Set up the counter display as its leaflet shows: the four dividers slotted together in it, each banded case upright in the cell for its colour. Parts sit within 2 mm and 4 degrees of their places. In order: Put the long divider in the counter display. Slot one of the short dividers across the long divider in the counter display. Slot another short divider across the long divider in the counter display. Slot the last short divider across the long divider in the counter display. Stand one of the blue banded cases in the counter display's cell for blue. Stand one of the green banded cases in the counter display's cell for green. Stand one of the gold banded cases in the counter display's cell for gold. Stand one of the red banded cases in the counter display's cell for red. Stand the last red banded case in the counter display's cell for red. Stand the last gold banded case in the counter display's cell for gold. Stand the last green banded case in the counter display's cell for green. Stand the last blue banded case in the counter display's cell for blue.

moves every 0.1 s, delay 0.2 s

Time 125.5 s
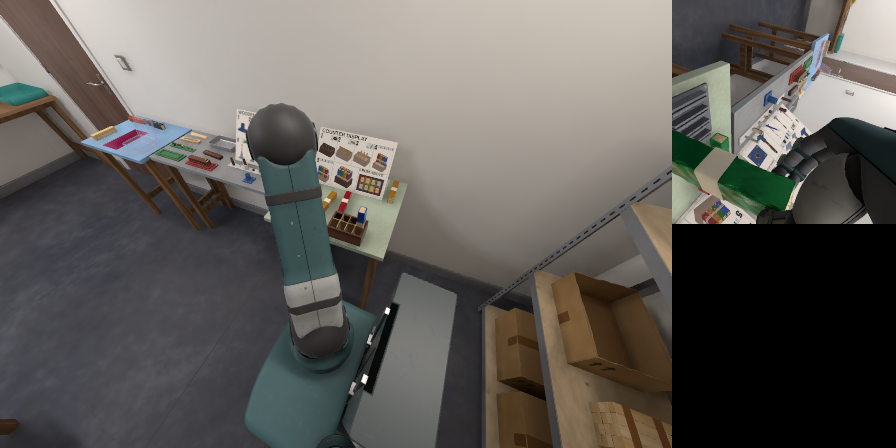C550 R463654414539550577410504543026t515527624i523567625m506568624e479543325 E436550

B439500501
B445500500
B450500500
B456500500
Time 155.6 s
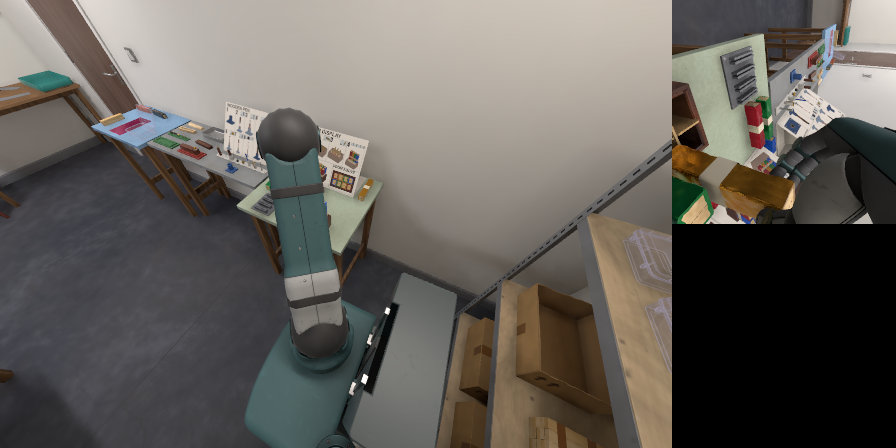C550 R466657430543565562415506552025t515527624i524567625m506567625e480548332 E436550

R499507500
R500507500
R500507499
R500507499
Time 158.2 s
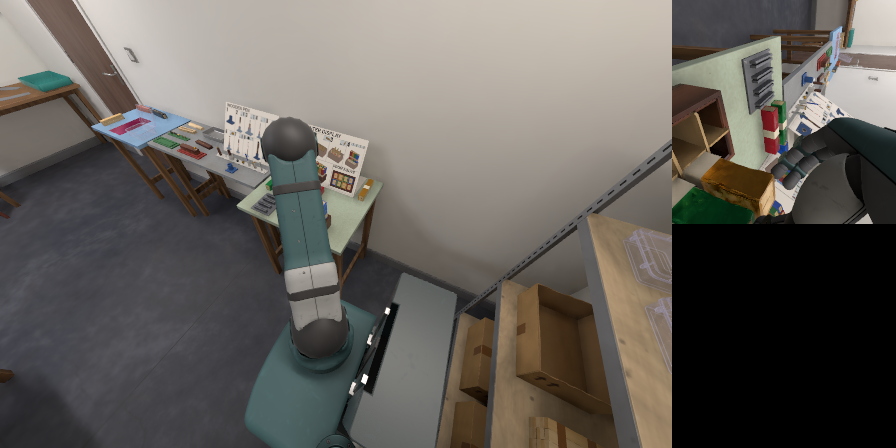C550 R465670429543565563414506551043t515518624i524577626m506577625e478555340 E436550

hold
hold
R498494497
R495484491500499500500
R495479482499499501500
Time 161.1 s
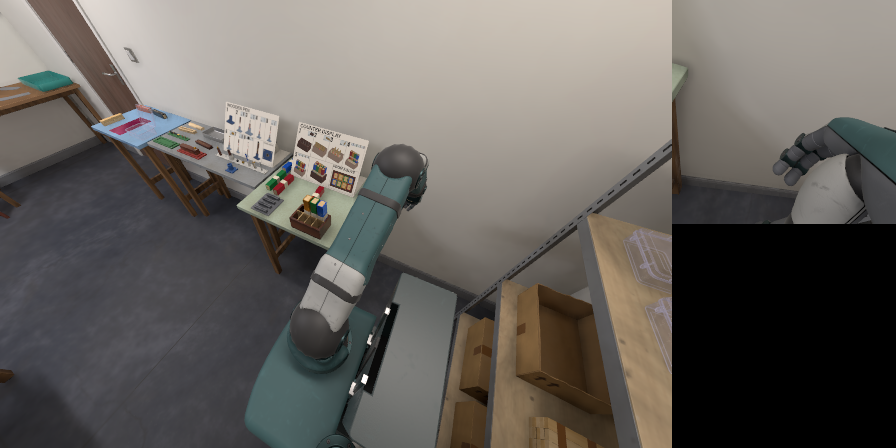C550 R576681421472596510582519554047t515516624i524578625m506578625e529568341 E436550

R536513497501516506500
R522508498501510503500
R510503499
hold
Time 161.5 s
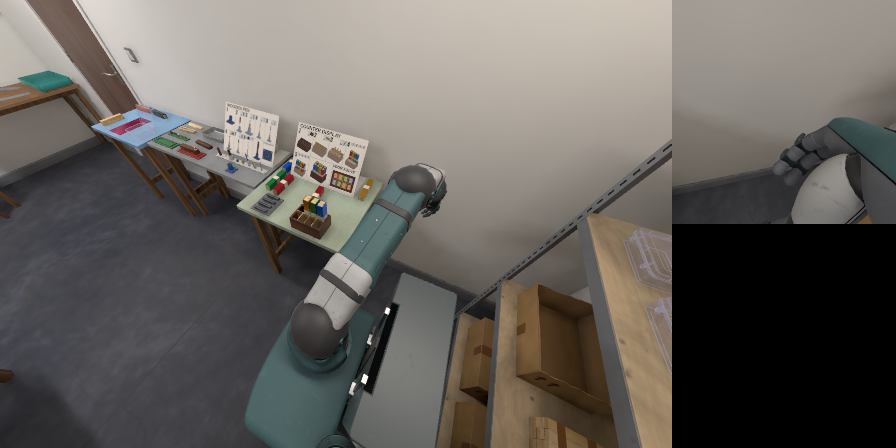C550 R594688421465592519591528529047t515516624i524578625m506578625e540581343 E436550

hold
hold
B503500502
B513500509
B527500519
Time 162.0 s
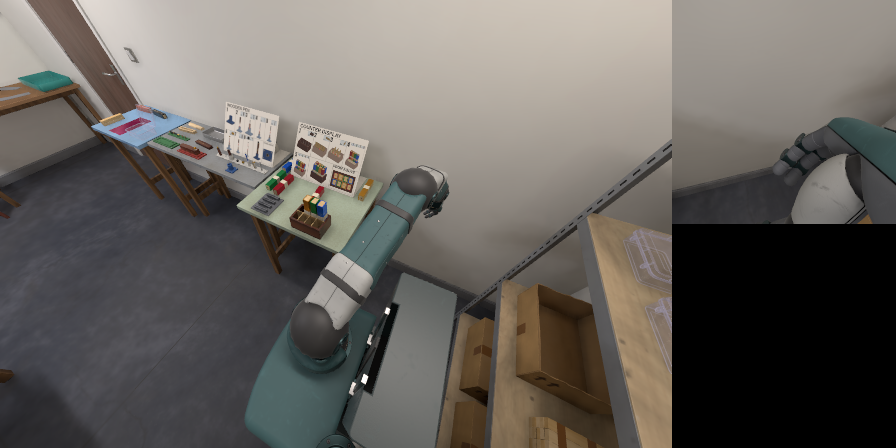C550 R595688421466592520592528528047t515516624i524578625m506578625e541583343 E436550

B541501529
R497500501 B551502538
B559502543
B563503545
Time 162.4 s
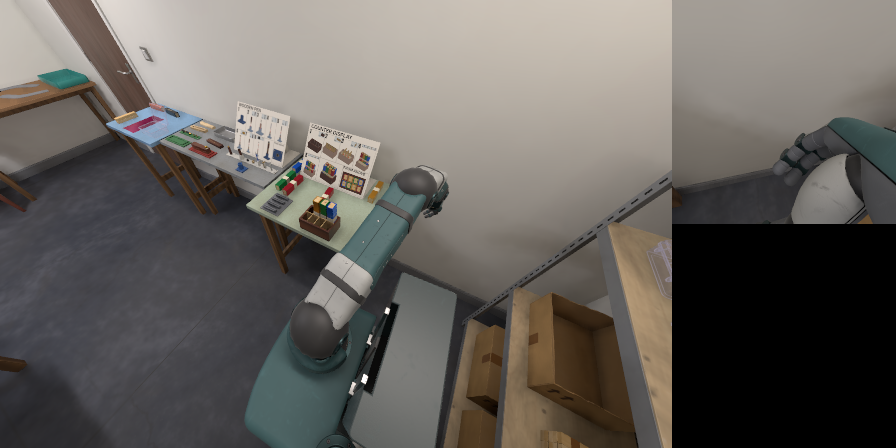C550 R595688421465592520592528528047t515516624i524578625m506578625e540583343 E436550

B564503546
R499500501 B561503543
B555502537
B545501531
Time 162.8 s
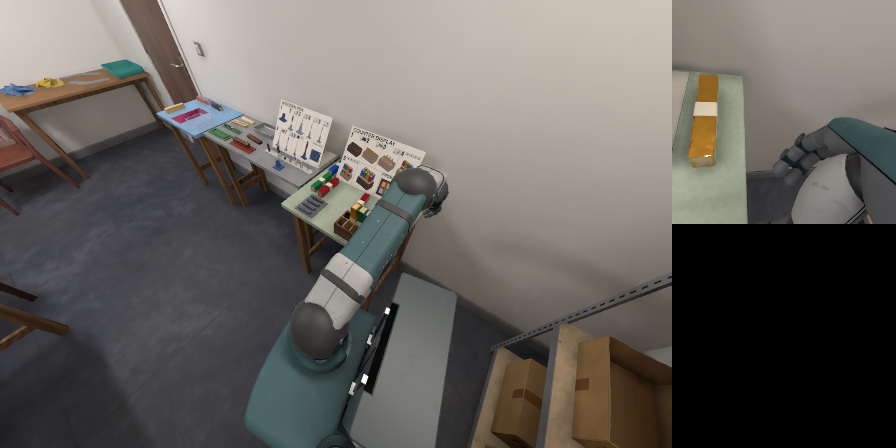C550 R595688421466592520592528528047t515516624i524578625m506578625e537583344 E436550

R501499499 B532501522
B518500513
R502500498 B507500503
B506500496
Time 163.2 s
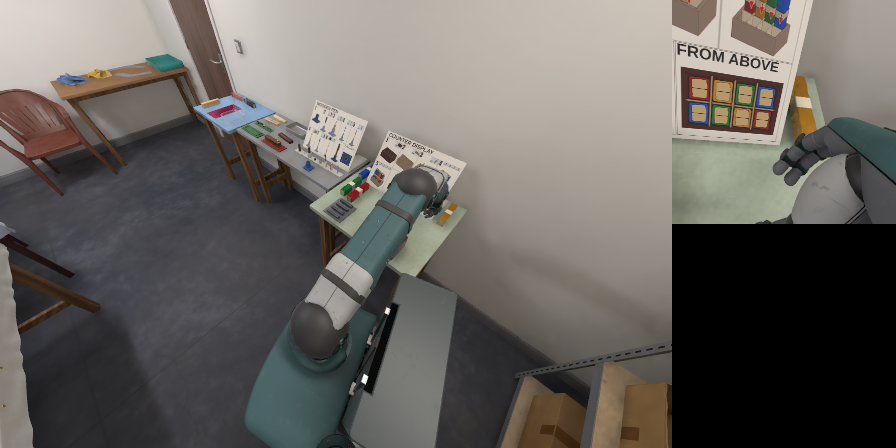C550 R596688421466592520592528528047t515516624i524578625m506578625e541583342 E436550

B511500491
B519500486
B526500481
B533500476
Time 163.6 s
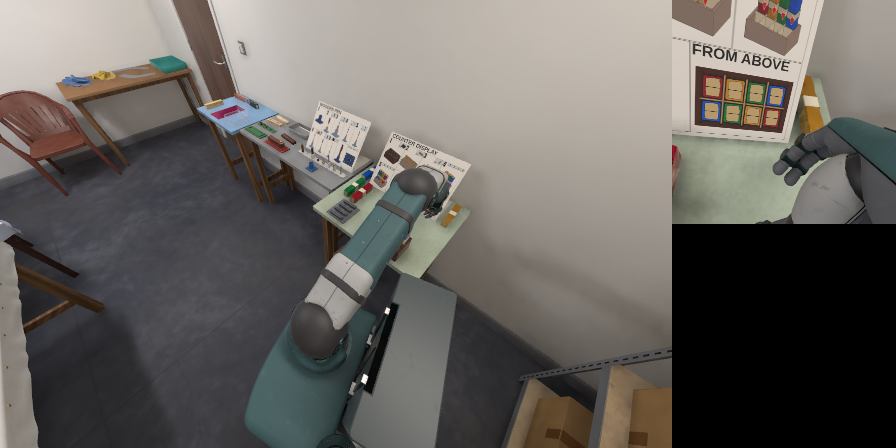C550 R595688421466592520592528528047t515516624i524578625m506578625e540583343 E436550

R500500500 B539499471
B545499466
R500500500 B550498464
B555498461
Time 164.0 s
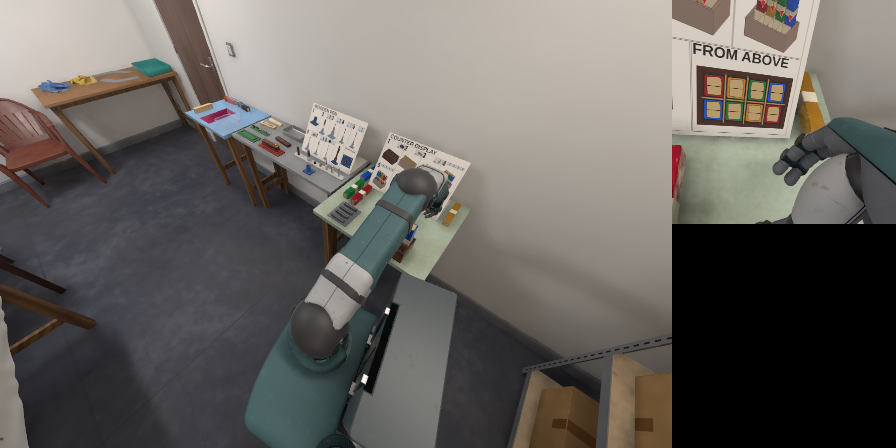C550 R595688421466592520592528528047t515516624i524578625m506578625e539583343 E436550

B560498458
B564498455
R500500500 B567497451
B570497449
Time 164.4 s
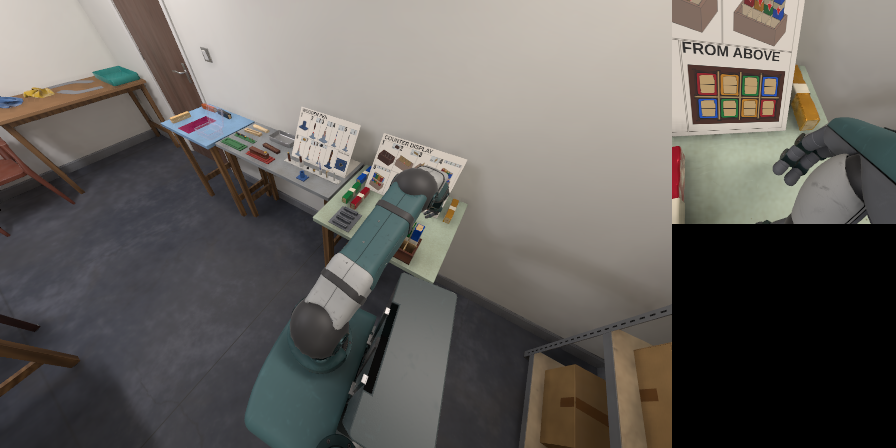C550 R595688421466592520592528528047t515516624i524578625m506578625e541583343 E436550

B573497449
B575496448
B576496445
B576496446
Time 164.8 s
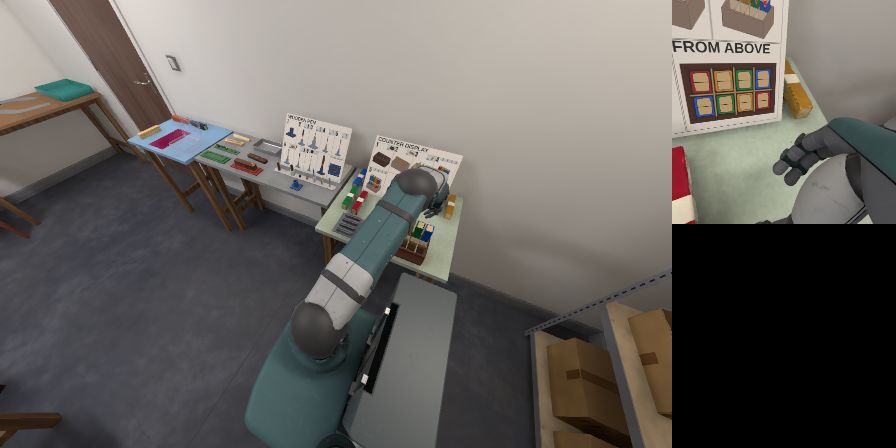C550 R596688421466592520592528528047t515516624i524578625m506578625e539583344 E436550

B577496447
B576496447
B575496448
B572496449
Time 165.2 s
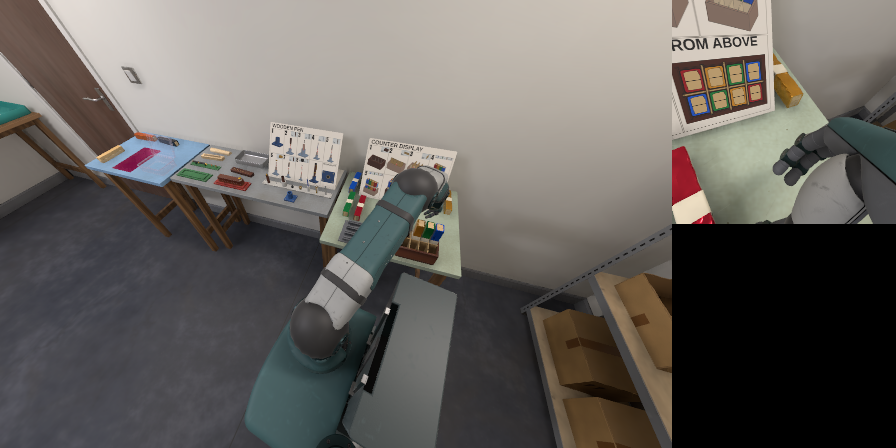C550 R596688421466592520592528528047t515516624i524578625m506578625e539583344 E436550

B570496451
B567497453
B564497457
B560497459
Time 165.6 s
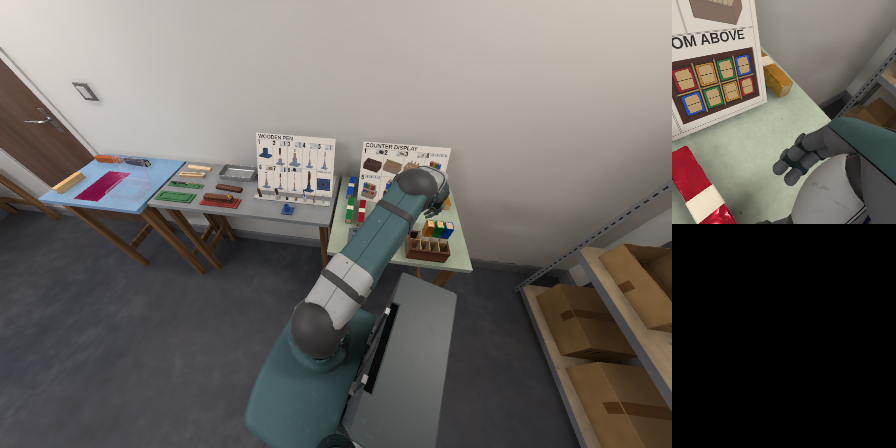C550 R596688420466592520592528528047t515516624i524578625m506578625e541583343 E436550

B555497461
B549498466
B544498471
R500500500 B538499475
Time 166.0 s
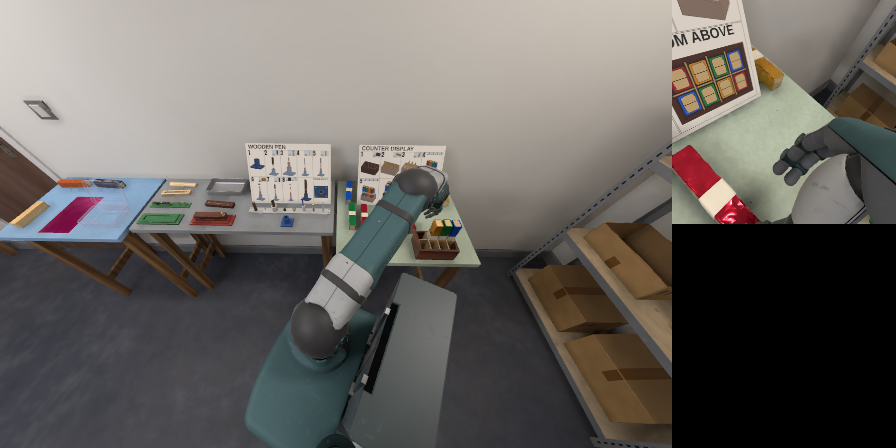C550 R596688420466592520592528528047t515516624i524578625m506578625e540583343 E436550

B532499478
B526499482
R500500500 B519499486
B512499492
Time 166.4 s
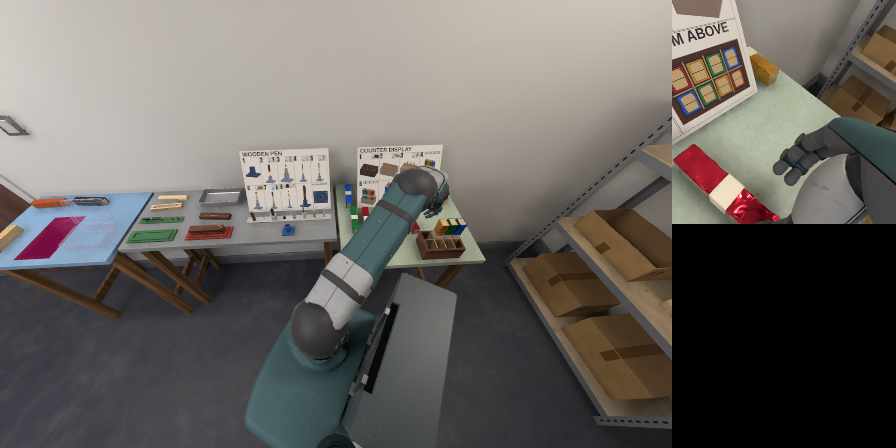C550 R596688420466592520592528528047t515516624i524578625m506578625e541583343 E436550

hold
hold
hold
hold
